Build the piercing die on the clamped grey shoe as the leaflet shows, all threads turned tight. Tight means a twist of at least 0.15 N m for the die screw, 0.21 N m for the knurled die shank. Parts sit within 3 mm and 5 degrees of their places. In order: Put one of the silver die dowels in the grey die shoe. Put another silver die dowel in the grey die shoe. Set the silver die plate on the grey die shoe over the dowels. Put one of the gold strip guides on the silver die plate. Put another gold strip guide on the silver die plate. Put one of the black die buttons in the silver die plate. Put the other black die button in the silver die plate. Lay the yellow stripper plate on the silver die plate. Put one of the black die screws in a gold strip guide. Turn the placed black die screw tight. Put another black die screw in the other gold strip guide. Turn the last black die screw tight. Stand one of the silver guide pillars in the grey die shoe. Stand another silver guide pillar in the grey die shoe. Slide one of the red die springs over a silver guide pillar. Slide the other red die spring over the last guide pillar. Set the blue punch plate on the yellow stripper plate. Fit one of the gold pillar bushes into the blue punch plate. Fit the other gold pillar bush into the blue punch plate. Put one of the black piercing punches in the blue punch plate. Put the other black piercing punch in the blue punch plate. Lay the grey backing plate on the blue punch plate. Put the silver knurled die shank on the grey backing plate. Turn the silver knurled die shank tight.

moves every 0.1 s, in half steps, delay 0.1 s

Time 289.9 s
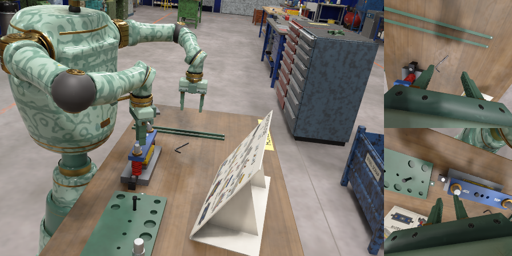C525 R471631485502600501459499591026e436567418 L513631571500600499599500489066e494563640

R504538396499500502500
R504538396499500502500
R504542398499500502503
R503546406
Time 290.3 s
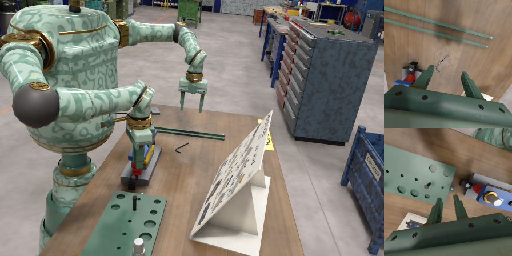C525 R472639462500600501459499591026e421572410 L512631571500600499599500489066e494563640

R502548436497500500500
R500546464
R500528487
hold
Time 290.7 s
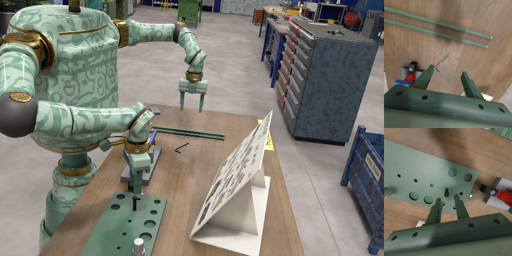C525 R473649450499600500458500591029e416576408 L512631571500600499599500489066e494563640

R500500500
hold
hold
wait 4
R499510502
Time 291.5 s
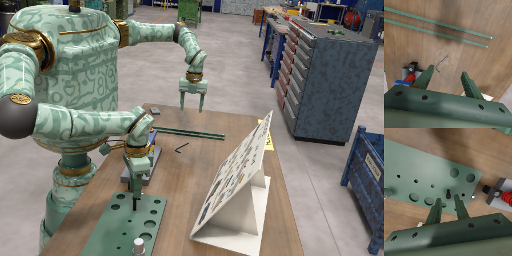C525 R473649450500600500458500591029e416576408 L512631571500600499599500489066e494563640

R498520503501502498500
R498526503
R500524500501500498500
R500514500
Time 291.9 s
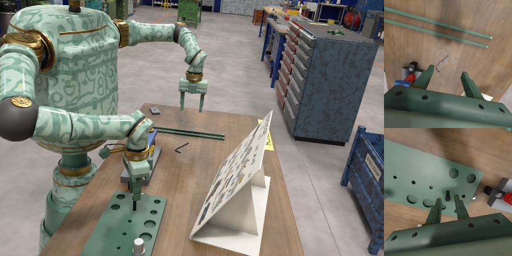C525 R473654450500600500459500591029e416579409 L512631571500600499599500489066e494563640

hold
R499500502
R499500502500500500471
hold
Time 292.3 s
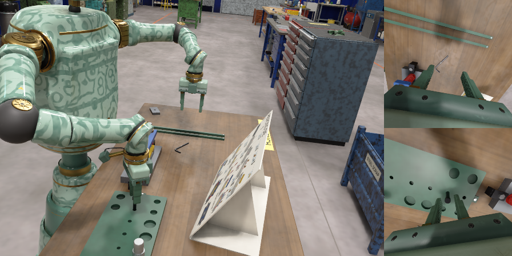C525 R473655450501600501459500591024e416579409 L512631571500600499599500489066e494563640

hold
hold
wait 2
R498478499
R499454502
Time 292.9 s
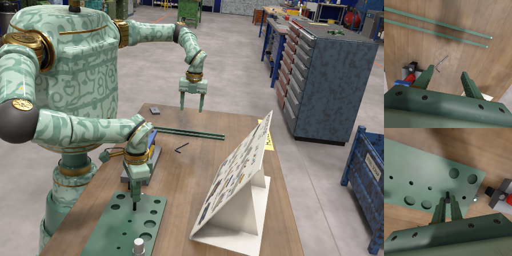C525 R473653450501600501459500591012e416579409 L512631571500600499599500489066e494563640

R499428504
R498410512
R500400526
R501402541
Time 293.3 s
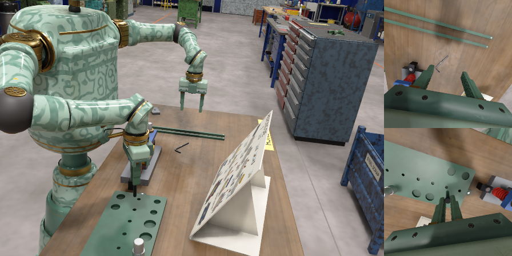C525 R473636453501600501459500591012e416570407 L512631571500600499599500489066e494563640

R500412561
R499428578
R500448594
R499466604
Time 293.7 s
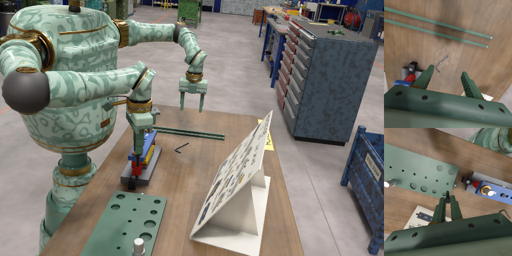C525 R472620468501600500459500591012e427560412 L512631571500600499599500489066e494563640

R500484607
R498496608
R498502608500500500500
R498502608e574496577
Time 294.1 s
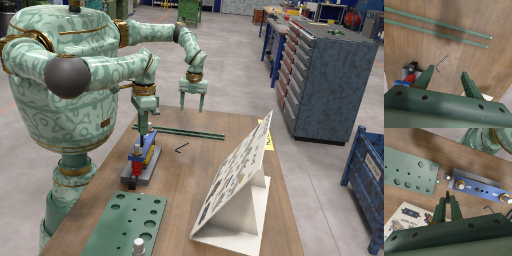C525 R472619491500600500459500591012e444556425 L512631571500600499599500489066e494563640

R498504608
R498506608
R498510608
R499516601
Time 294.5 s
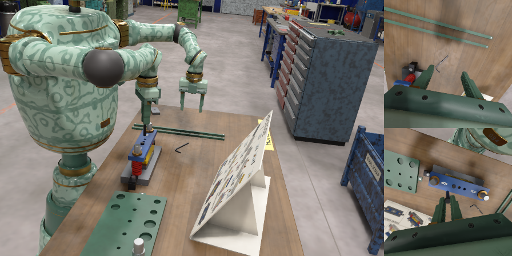C525 R472620514500600499459500591012e458555444 L512631571500600499599500489066e494563640

R498528573e530524562
R499534540e517534539
R499524514
hold
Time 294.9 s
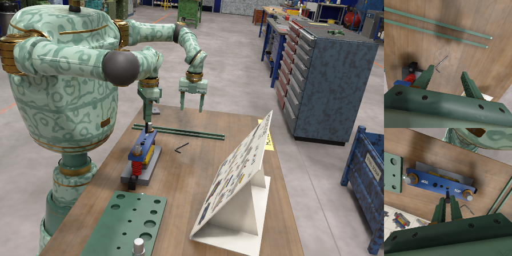C525 R471626525500600500459500591012e462559454 L512631571500600499599500489066e494564640

R500500500500498500500
hold
R500500500500500500500
hold
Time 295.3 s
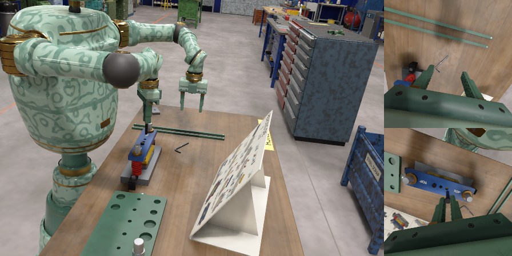C525 R471626525500600500459500591012e462560454 L512631571500600499599500489066e494563640

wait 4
R500498500
hold
hold
hold
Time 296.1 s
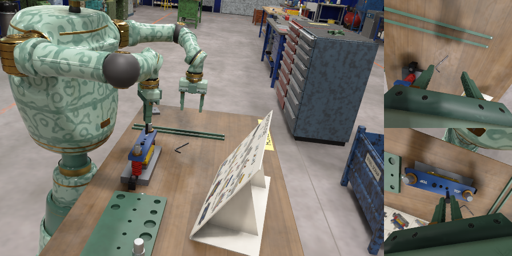C525 R472626525500600500459500591012e462560454 L512631571500600499599500489066e494563640

R498502499
R497506498
R495508496503500500500
R494508495
R494508495503500500500
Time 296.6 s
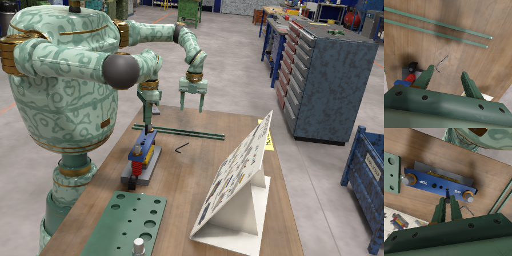C525 R471628524500600501459499591012e462561452 L512631571500600499599500489066e494563640

R495508496
R498508499
R500510500
R500510500
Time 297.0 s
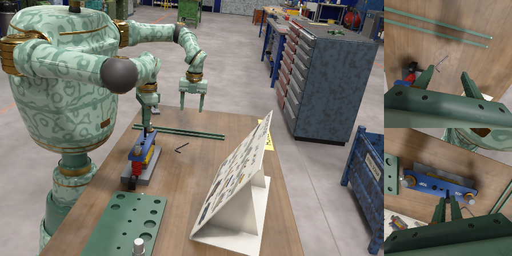C525 R471629524500600502459498591012e461563451 L512631571500600499599500489066e494563640

R500506500
R498504499
R497504500
hold
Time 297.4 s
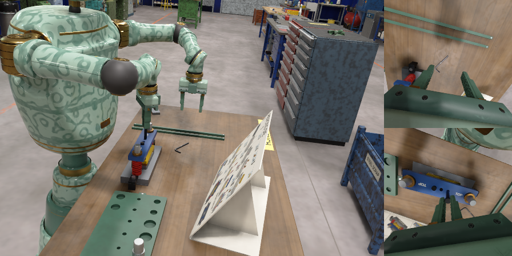C525 R471631524500600502459498591012e461564451 L512631571500600499599500489066e494563640

R500500500
hold
hold
hold
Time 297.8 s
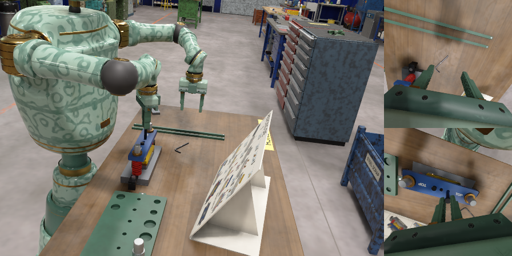C525 R471631524500600502459498591012e461564451 L512631571500600499599500489066e494563640

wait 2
R499490502
R499480502
R503476502
R506480502
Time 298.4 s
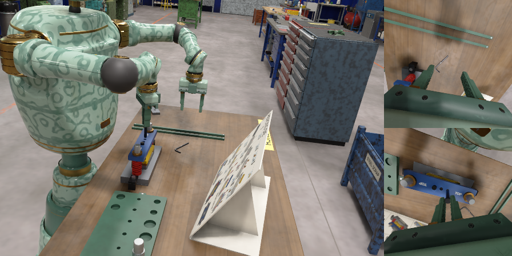C525 R471628524500600502459498591012e461561452 L512631571500600499599500489066e494563640

R505488504
hold
hold
hold
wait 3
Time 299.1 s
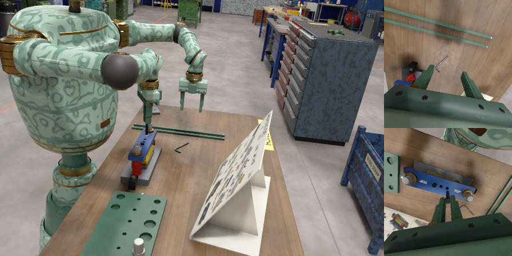C525 R472627524500600502459498591012e462560452 L512631571500600499599500489066e494563640

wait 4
R498500499
R496504499
R494508498502500501500
R492510497
R495510496
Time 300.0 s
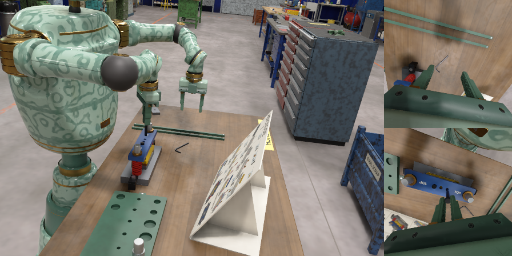C525 R471628524499600503459497591012e461561451 L512631571500600499599500489066e494563640

R497508498
R498508499
R500508500
R500508500
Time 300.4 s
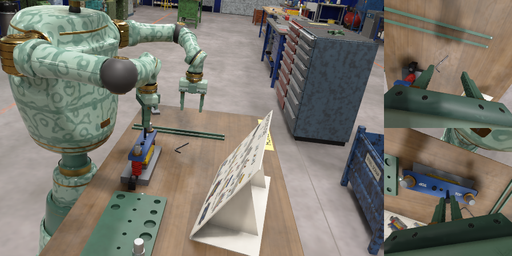C525 R471630523499600503459497591012e461563451 L512631571500600499599500489066e494563640

hold
R499504502
R499504502
R498504499
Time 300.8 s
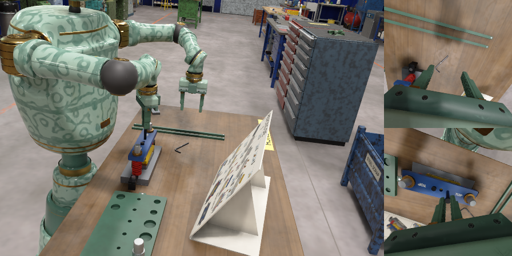C525 R471631524499600503459497591012e461564451 L512631571500600499599500489066e494563640

R498502499
R498504499
R500508500
R500510500
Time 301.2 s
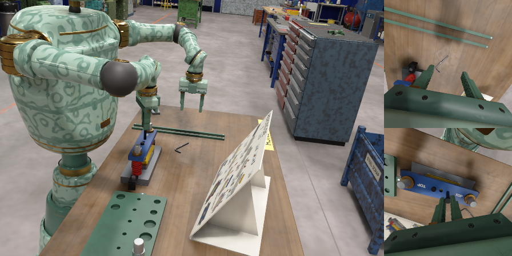C525 R470633524499600503459497591012e461565451 L512631571500600499599500489066e494563640

R500510500
R498510499
R498510499500500497500
R498512499
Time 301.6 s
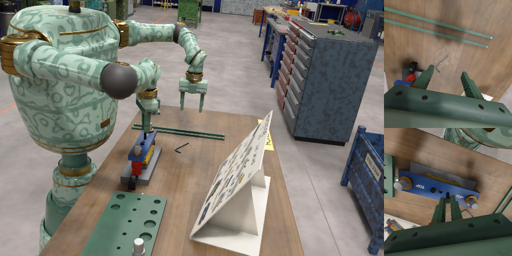C525 R470635524500600503459497591012e461566451 L512631571500600499599500489066e494563640

R500512500
R500512500
R500510500
R498510499500500497500
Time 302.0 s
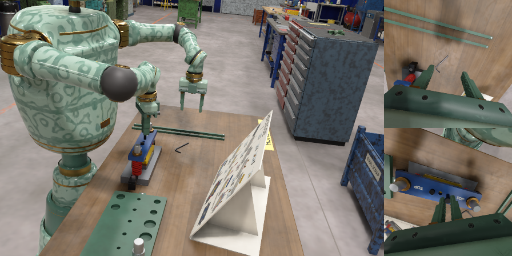C525 R470638524500600503459498591012e461568451 L512631571500600499599500489066e494563640

R498510499
R498510499
R501512498
R500512500
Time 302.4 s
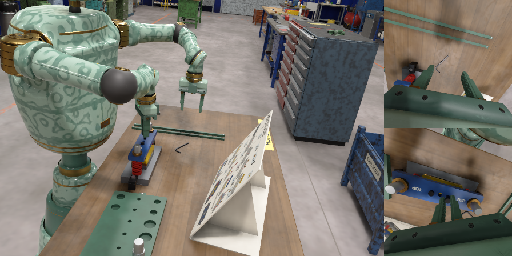C525 R470640524501600503459498591012e461570451 L512631571500600499599500489066e494563640

R498510499
R500510497
R501510498
R501512498e499514502
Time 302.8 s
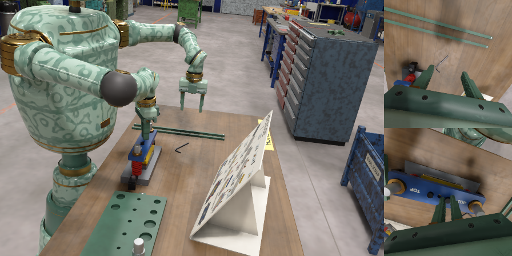C525 R470642524501600503459498591012e461572452 L512631571500600499599500489066e494563640

R500512497e497516500
R500500500
hold
hold
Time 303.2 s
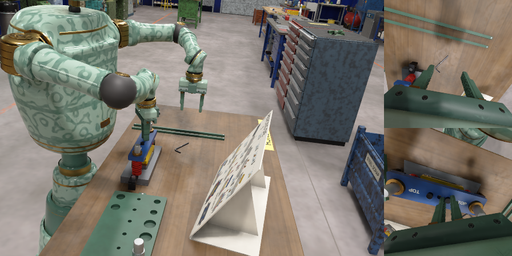C525 R470643524501600503459498591012e461573452 L512631571500600499599500489066e494563640

hold
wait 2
R498500499500500500511
hold
hold
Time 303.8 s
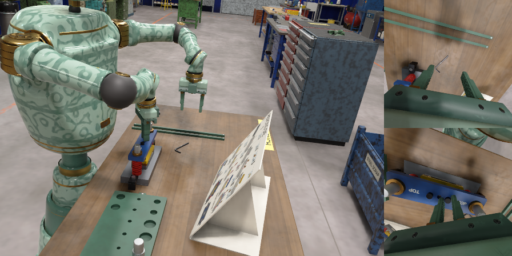C525 R470643524501600503459498591023e461573452 L512631571500600499599500489066e494563640

hold
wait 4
R500480497 L488504518500498500500
R500458490 L478512541500494500497
R503448464 L463520565500490500500
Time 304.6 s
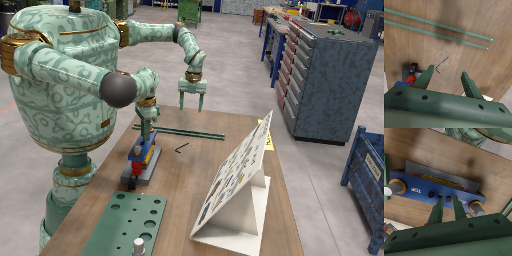C525 R471639523501600503459498591023e461569450 L510632575500600499600500492064e491564644

R505452433 L457524580500488500500
R508466407 L452526587500488500500
R508482394 L450526588500486500500
R510494391 L449528590502486501500
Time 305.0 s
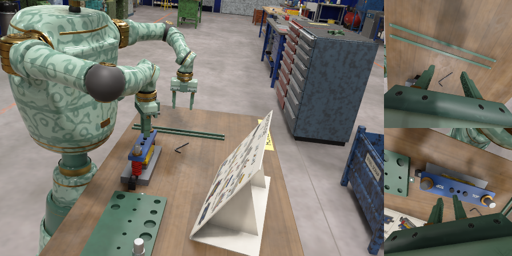C525 R472631505502600503459498591023e452564434 L501637593500600498600500501063e474565659

R509498392497498500500 L449528590502488501500
R507498391 L451528591502488501500
R508498389498500503500 L452526590500486500497
R508500389 L452526590500486500500e390490530
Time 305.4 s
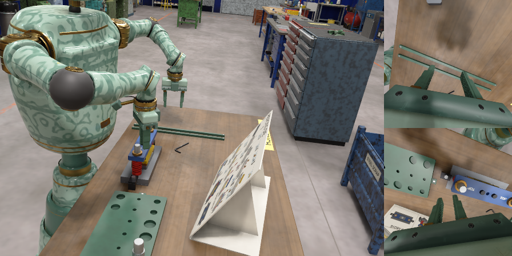C525 R475631482501600502458499591023e437564419 L490643612500600499599500511060e452563669

R510500391 L451528591500486500500
R510498391 L451528591500486500500
R509498392 L451526591502488501500
R509498392497500500500 L452526590502488501500e410486498
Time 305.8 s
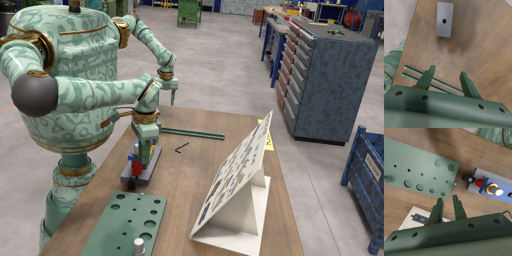C525 R477631458501600502458499591023e423564410 L479649632500600498598500520060e429560672

R509498395 L452528590502486501500e417494493
R507498414 L453532588501484498500e427498489
R504498440 L458538582501486498500e445502489
R502498468 L471542556500492500500
